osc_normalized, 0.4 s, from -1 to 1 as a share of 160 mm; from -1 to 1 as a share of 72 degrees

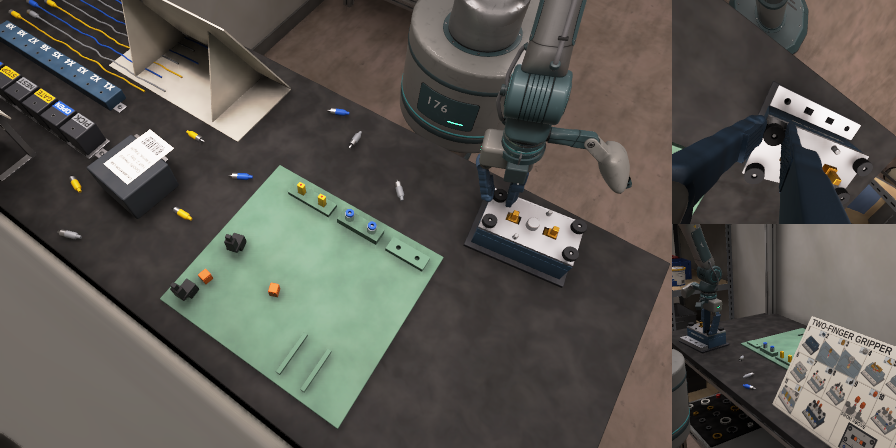R 394 212 83, -3 13 -99, -23 96 14, 23. Base. Camera 948 195 810, -41 -27 -87, -53 85 -1

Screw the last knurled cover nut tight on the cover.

[0.035, 0.001, 0.000, -0.002, 0.004, -0.385, 1.00, 0.000, 0.000, 0.000]
